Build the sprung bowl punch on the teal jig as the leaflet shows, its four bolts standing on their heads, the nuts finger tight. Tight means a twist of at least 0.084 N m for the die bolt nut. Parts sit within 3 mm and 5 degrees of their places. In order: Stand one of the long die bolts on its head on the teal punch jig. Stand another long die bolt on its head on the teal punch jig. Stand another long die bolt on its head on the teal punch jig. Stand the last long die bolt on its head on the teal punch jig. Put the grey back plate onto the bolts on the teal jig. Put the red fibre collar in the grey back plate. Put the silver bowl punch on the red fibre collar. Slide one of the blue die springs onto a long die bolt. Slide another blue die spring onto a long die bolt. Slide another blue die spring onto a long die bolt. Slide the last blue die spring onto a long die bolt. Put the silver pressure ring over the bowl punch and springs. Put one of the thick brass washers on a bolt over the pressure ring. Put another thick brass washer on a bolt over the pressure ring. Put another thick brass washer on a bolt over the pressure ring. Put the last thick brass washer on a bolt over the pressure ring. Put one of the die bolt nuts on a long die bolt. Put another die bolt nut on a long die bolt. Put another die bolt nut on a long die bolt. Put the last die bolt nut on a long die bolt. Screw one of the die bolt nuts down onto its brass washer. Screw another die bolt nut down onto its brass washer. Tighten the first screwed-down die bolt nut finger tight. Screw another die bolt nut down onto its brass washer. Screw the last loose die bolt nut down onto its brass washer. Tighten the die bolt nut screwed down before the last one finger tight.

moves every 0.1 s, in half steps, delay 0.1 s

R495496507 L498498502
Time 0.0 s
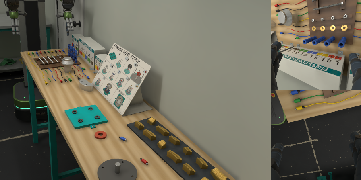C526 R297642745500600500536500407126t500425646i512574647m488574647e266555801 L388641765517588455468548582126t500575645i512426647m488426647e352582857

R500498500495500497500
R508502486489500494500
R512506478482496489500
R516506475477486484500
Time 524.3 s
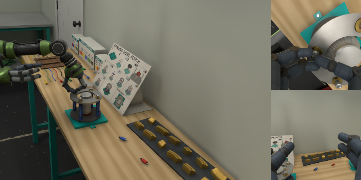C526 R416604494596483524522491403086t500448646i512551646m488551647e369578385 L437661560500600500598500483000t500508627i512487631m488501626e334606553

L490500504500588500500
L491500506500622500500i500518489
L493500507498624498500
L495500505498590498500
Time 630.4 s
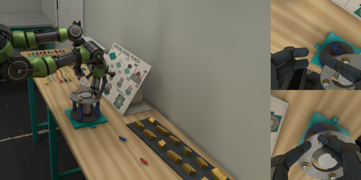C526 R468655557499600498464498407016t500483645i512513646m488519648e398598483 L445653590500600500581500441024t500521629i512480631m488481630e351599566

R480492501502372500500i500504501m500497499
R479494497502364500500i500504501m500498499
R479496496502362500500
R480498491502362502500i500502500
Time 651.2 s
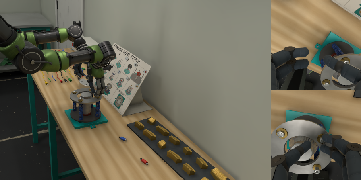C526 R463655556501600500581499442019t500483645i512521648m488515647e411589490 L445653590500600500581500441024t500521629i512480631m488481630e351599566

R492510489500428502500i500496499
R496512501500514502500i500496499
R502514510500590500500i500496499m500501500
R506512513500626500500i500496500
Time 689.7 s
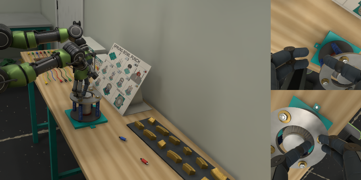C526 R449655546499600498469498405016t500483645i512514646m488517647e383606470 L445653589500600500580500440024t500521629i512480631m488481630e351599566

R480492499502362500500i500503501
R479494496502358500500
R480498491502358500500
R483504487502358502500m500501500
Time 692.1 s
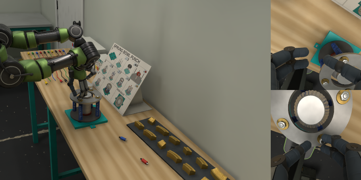C526 R445655545501600500579499439017t500483645i512518647m488515646e392602476 L445653589500600500580500440024t500521629i512480631m488481630e351599566

R512508508500640500500
R514508508500644500500m500501501
R515506504502646500500
R516500501504646499500m500501502
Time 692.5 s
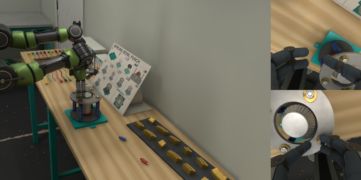C526 R447656546500600497513497401016t500483645i512515646m488516646e385605471 L445653589500600500580500440024t500521629i512480631m488481630e351599566

R512494500504602499500i500500501
R500490502504514499500
R488488502504430499500i500502501
R480490501502380500500i500502501
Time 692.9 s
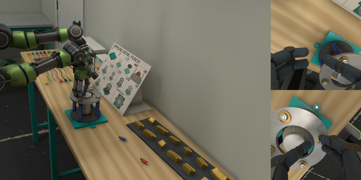C526 R449655546499600498470498405017t500483645i512514646m488518648e383606470 L445653589500600500580500440024t500521629i512480631m488481630e351599566

R480494499502364500500
R479496496502360500500m500499499
R480500491502358500500i500501500
R483504487502358502500
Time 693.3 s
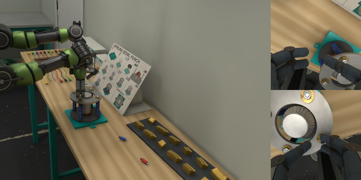C526 R446654546501600498546498411017t500483645i512517647m488516647e390603474 L445653589500600500580500440024t500521629i512480631m488481630e351599566

R485506486502378502500
R490504492500422502500i500498499
R493502495
Ri500496499
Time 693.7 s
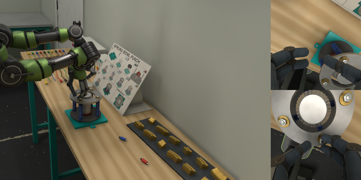C526 R444655545501600500590499456018t500483645i512519648m488516647e394600479 L445653589500600500580500440024t500521629i512480631m488481630e351599566

hold
Ri500496499
R498502498500506502500i500496499
R502506502500542500500
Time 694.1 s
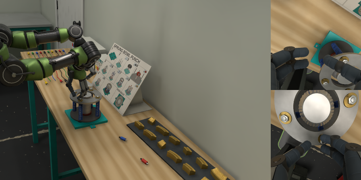C526 R444655544501600500591499458017t500483645i512517647m488516647e395600479 L445653589500600500580500440024t500521629i512480631m488481630e351599566

R507510507500588500500
R510510510500624500500
R512508510502640500500
R514508508502644500500i500501501
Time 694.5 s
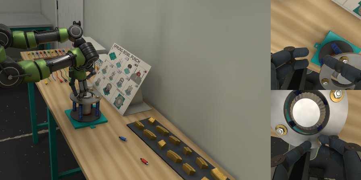C526 R445656546501600499560498420014t500483645i512513645m488514645e390603474 L445653589500600500580500440024t500521629i512480631m488481630e351599566

R515506506502644500500m500503501
R516502501502644500500i500502501m500503502
R516498499504634499500i500503501m500504502
R506492501504560499500i500503501
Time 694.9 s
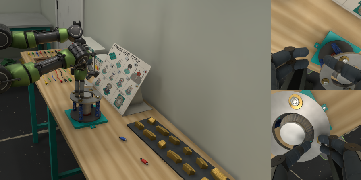C526 R448656546499600497481497402014t500483645i512513646m488514646e383605470 L445653589500600500580500440024t500521629i512480631m488481630e351599566

R494488503504470499500i500503501m500504502
R484490501502398500500i500503502
R480492499502368500500m500501500
R479494496502360500500m500499499
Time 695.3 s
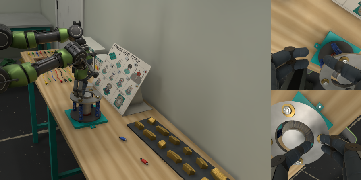C526 R447655547499600498496498400018t500483645i512517647m488518648e385605471 L445653589500600500580500440024t500521629i512480631m488481630e351599566

R481496493502358500500m500498499
R484502489502358500500i500499499
R486506488502368502500i500498499
R493510495502442502500i500497498
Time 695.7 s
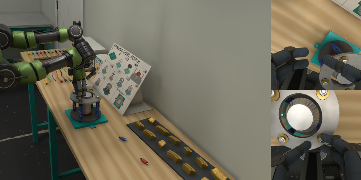C526 R445655545501600499571498430018t500483645i512519648m488516647e392602477 L445653589500600500580500440024t500521629i512480631m488481630e351599566

R501512504500532502500
R508510509500604502500i500496498
R510510508500634502500
R514508508500642500500
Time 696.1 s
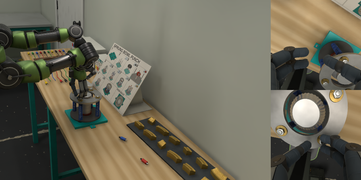C526 R445656546501600499560499420016t500483645i512515646m488516646e390603474 L445653589500600500580500440024t500521629i512480631m488481630e351599566

R515506506500644500500i500500501
R517502503502644500500m500501501
R516498501504636499500
R506492501504562497500i500502502
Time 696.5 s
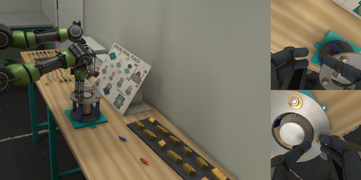C526 R448656546499600497482497402016t500483645i512514645m488516646e383605470 L445653589500600500580500440024t500521629i512480631m488481630e351599566

R494488503504472497500m500500501
R484490503504398497500i500502501
R480492499502368500500m500499500
R479494496502360500500i500501500
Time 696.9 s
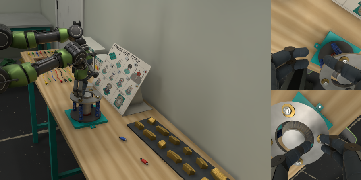C526 R447655547500600498496498400017t500483645i512516647m488517647e385605471 L445653589500600500580500440024t500521629i512480631m488481630e351599566

R481496493502358500500i500501500
R482500489502358502500
R486506488500368502500i500499499
R493510493500442502500i500498499
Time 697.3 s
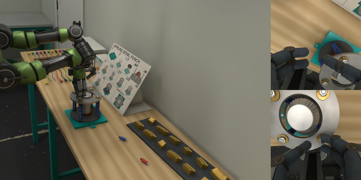C526 R445655545501600499571499430018t500483645i512519648m488516647e392602477 L445653589500600500580500440024t500521629i512480631m488481630e351599566

R501512504500532502500i500497499
R506510509500604502500i500496499
R510510510500634500500
R514508508500642500500i500498500m500499500
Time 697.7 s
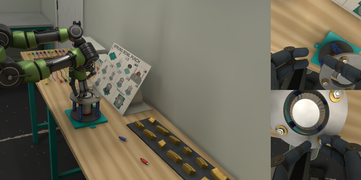C526 R445656546501600499560499420017t500483645i512516646m488517647e390603474 L445653589500600500580500440024t500521629i512480631m488481630e351599566

R515508506502644500500
R516502501502646500500
R514496500504636499500
R504490501504562499500i500503501m500497499
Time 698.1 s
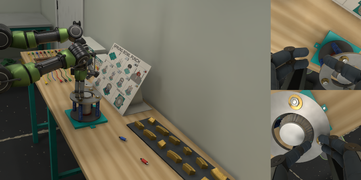C526 R448656546499600497481497402016t500483645i512513645m488518647e383605470 L445653589500600500580500440024t500521629i512480631m488481630e351599566

R492488503504470497500i500503501
R484490503504398497500i500503501m500496499
R480492501502368500500i500502501
R479494497502360500500m500499500
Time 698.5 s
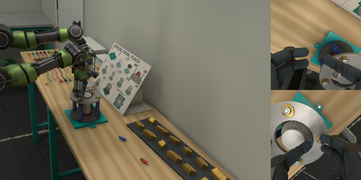C526 R447655546500600498496498400017t500483645i512517647m488515646e385605471 L445653589500600500580500440024t500521629i512480631m488481630e351599566

R481496495502358500500m500501500
R484500491502358502500i500497499
R486506488502368502500
R493510493500442502500i500495499
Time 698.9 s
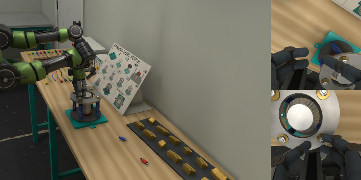C526 R445655545501600499571499430017t500483645i512519648m488515646e392602477 L445653589500600500580500440024t500521629i512480631m488481630e351599566

R500512502500532502500i500496499m500501501
R508512509500604502500
R512510510500634500500i500496499
R514508508500644500500i500496499m500502501
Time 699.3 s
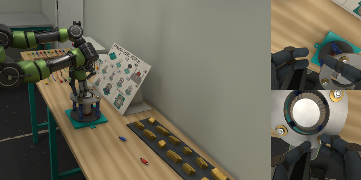C526 R445656546501600499560499420016t500483645i512517647m488515646e390603474 L445653589500600500580500440024t500521629i512480631m488481630e351599566

R515508506500646500500
R517504503502646500500
R516498501504634499500m500502502
R506492501506560497500
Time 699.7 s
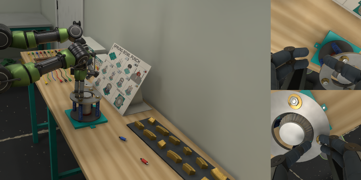C526 R448656546499600497481497402015t500483645i512513646m488517646e383605470 L445653589500600500580500440024t500521629i512480631m488481630e351599566

R494488503504470497500i500501500
R484488503504400497500i500502500
R480492499502368500500i500502501m500499500
R479496496502360500500m500499499
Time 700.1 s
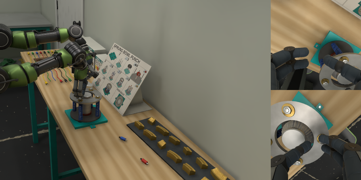C526 R447655547500600498496498400017t500483645i512514646m488517648e385605471 L445653589500600500580500440024t500521629i512480631m488481630e351599566

R483498493502358500500m500499499
R484502489502358502500m500499499
R488506488500368502500
R493510493500442502500
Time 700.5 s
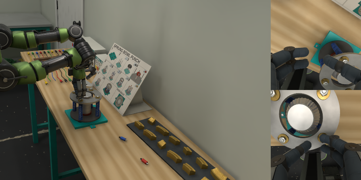C526 R445655545501600500571499430016t500483645i512515647m488516647e392602477 L445653589500600500580500440024t500521629i512480631m488481630e351599566

R501514504500532502500i500501500
R508516509500604502500
R512514510500634502500
R515512507500642500500
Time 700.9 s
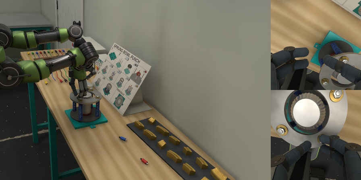C526 R445655546501600499560499420015t500483645i512513644m488516647e389603474 L445653589500600500580500440024t500521629i512480631m488481630e351599566

R517510505500644500500i500504503
R518506501500646500500i500506504
R520500499502640500500
R516498499504604497500i500508505
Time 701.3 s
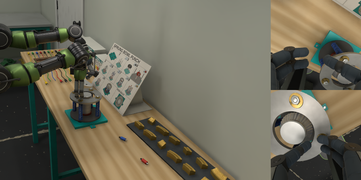C526 R448655547499600498481498402014t500483645i512511644m488516647e383605470 L445653589500600500580500440024t500521629i512480631m488481630e351599566

Ri500510505
R504502497504522497500i500510505
hold
Ri500508503
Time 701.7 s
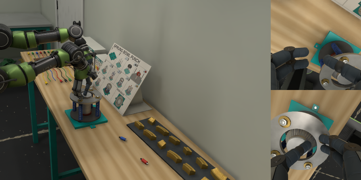C526 R450655547499600499449499414016t500483645i512515647m488516646e381606469 L445653589500600500580500440024t500521629i512480631m488481630e351599566

hold
hold
R489498498500456500500i500506501
R482494499500408500500
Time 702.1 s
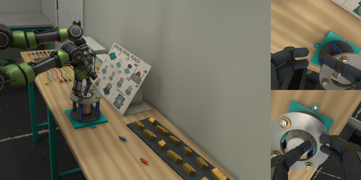C526 R450655547500600500450500414016t500483645i512516648m488515646e381606469 L445653589500600500580500440024t500521629i512480631m488481630e351599566

R478492500500372500500m500502501
R481494497502360500500
R493496485502358500500i500497498
R503498473502366500500i500495498
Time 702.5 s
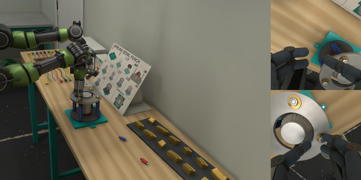C526 R446655546500600498518498402019t500483645i512522649m488516647e387604472 L445653589500600500580500440024t500521629i512480631m488481630e351599566

R508496476502404502500i500495498
R506496485
hold
R499498496500496500500
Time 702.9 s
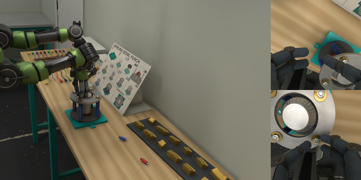C526 R448654543500600500565500424017t500483645i512517647m488516647e392602475 L445653589500600500580500440024t500521629i512480631m488481630e351599566

hold
hold
hold
hold
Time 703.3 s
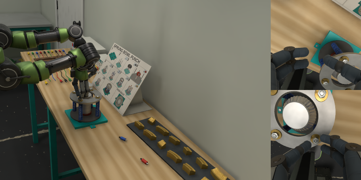C526 R448654543500600500566500425017t500483645i512516646m488516647e392602475 L445653589500600500580500440024t500521629i512480631m488481630e351599566

hold
R500500498
hold
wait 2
R483504505500454500500
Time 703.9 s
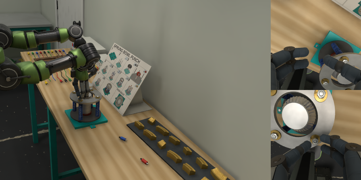C526 R448654543500600500566500425017t500483645i512516646m488516647e392602475 L445653589500600500580500440024t500521629i512480631m488481630e351599566

R469508511500422500500
R472512517500464500500
R489514516500544500500
R502510514500610500500
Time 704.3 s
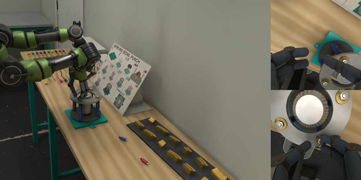C526 R445656545501600499578499438017t500483645i512517646m488517647e393601477 L445653589500600500580500440024t500521629i512480631m488481630e351599566

R508508511500636500500
R514504508502642500500m500498500
R515504506502644500500i500500501m500496499
R516498501504644499500
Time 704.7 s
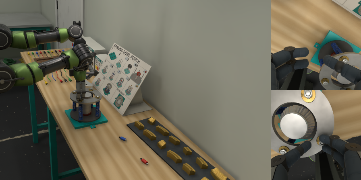C526 R447657546500600498510498401017t500483645i512515646m488519648e385605471 L445653589500600500580500440024t500521629i512480631m488481630e351599566

R514492502504630499500m500495498
R505486503504552499500i500502501m500494498
R493484505504462499500i500502501
R484488503502394500500m500494498
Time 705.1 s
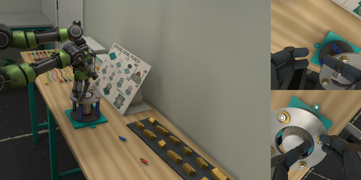C526 R448655546499600498470498405017t500483645i512516647m488516646e382606469 L445653589500600500580500440024t500521629i512480631m488481630e351599566

R480494499502366500500m500496499
R481496495502360500500m500500501
R481498493502358500500m500502501
R484502489502358502500m500503501
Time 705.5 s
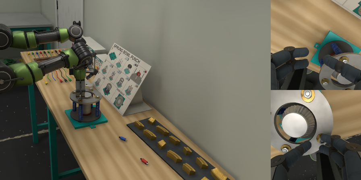C526 R445655546501600499548498412017t500483645i512519648m488514646e389604473 L445653589500600500580500440024t500521629i512480631m488481630e351599566

R486506488502372502500i500497499
R493510495500450502500i500495498
R501512506500540502500
R508510509500608500500i500496499
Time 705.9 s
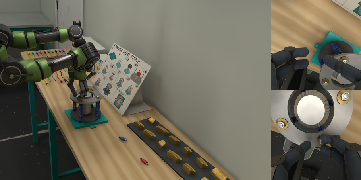C526 R445656545501600499579499438017t500483645i512517647m488515646e393601477 L445653589500600500580500440024t500521629i512480631m488481630e351599566

R510508510500636500500
R514508508500644500500
R515506507502646502500
R517502503502646500500i500501501
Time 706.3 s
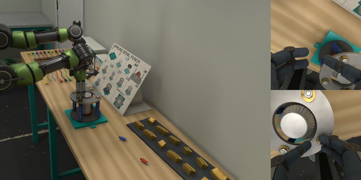C526 R447656546500600498510498401015t500483645i512512645m488518647e386605471 L445653589500600500580500440024t500521629i512480631m488481630e351599566

R516496499504630499500i500503501
R504490501504552497500i500505502m500497500
R492486503504462497500i500505502
R482488503502394498500i500505502m500496500
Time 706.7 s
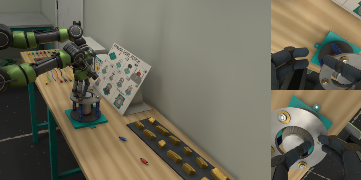C526 R449655546499600498471498404016t500483645i512514646m488517647e382606469 L445653589500600500580500440024t500521629i512480631m488481630e351599566

R480492499502368500500i500504501m500497499
R481496495502360500500m500500499
R480498491502358502500
R484502489502358502500m500501500
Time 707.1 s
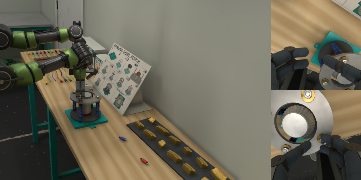C526 R445655546501600499548498412017t500483645i512519648m488515646e389604473 L445653589500600500580500440024t500521629i512480631m488481630e351599566

R486506488502372502500i500499499
R493510495500450502500i500498499
R501512504500540502500i500497499
R508512509500608500500
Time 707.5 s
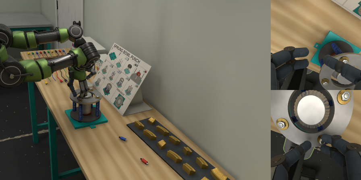C526 R445656545501600499579499438018t500483645i512519647m488515646e393601477 L445653589500600500580500440024t500521629i512480631m488481630e351599566

R512510510500636500500i500497500m500501501
R514508508500644500500i500497500
R515506506502646502500
R516502501504646499500
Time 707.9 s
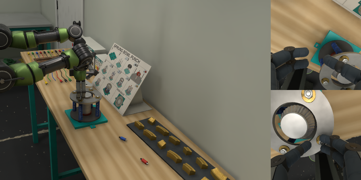C526 R447656546500600498510498401016t500483645i512514646m488517647e386605471 L445653589500600500580500440024t500521629i512480631m488481630e351599566

R514496500504630499500
R505490503504552497500i500502501
R493486505504462497500m500497500
R484490503502394498500i500503501
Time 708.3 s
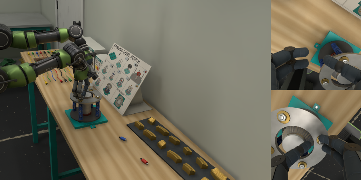C526 R448655546499600498470498404017t500483645i512515646m488518647e382606469 L445653589500600500580500440024t500521629i512480631m488481630e351599566

R480492499502366500500
R481496495502360500500m500499499
R481498493502358502500
R484502489502358502500i500498500
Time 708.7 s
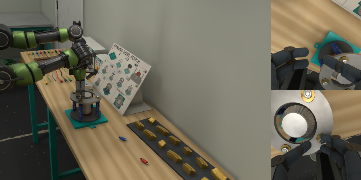C526 R445655546501600499548498412017t500483645i512519647m488515646e389604473 L445653589500600500580500440024t500521629i512480631m488481630e351599566

R486506488502372502500m500501500
R493510495500450502500i500496499
R501512506500540502500i500496498
R508512509498610500500i500496499
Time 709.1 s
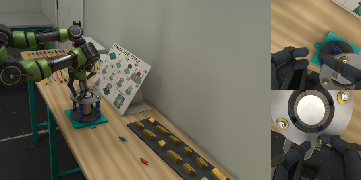C526 R445656545501600500579499438017t500483645i512517647m488515646e393601477 L445653589500600500580500440024t500521629i512480631m488481630e351599566

R512510510500636500500
R514508508500644500500
R515508506502644500500i500499500m500500501
R517504503502646500500
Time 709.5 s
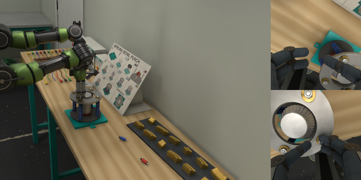C526 R447656546500600498510498401015t500483645i512513646m488517646e386605471 L445653589500600500580500440024t500521629i512480631m488481630e351599566

R516498501504630499500i500502500m500499501
R504490501504552497500i500504502
R492488503504462497500i500505502
R482490501504394497500m500497500
